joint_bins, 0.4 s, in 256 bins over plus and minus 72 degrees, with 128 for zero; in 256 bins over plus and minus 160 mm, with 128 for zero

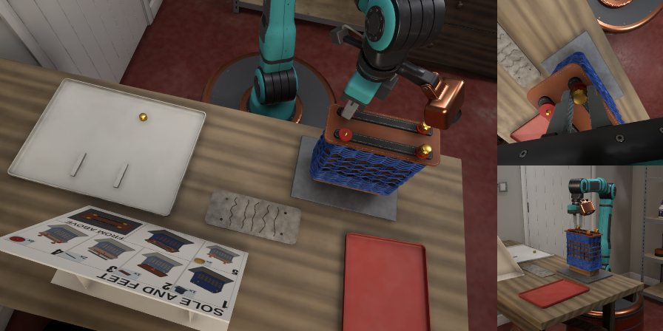R joints -17 -20 109 0 92 -43, 429 116 269, 0 0 -100, -86 50 1, 21. Base. Camera 823 -96 826, -41 2 -91, -6 100 5

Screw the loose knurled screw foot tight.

127 128 128 127 128 215 0 128 128 128
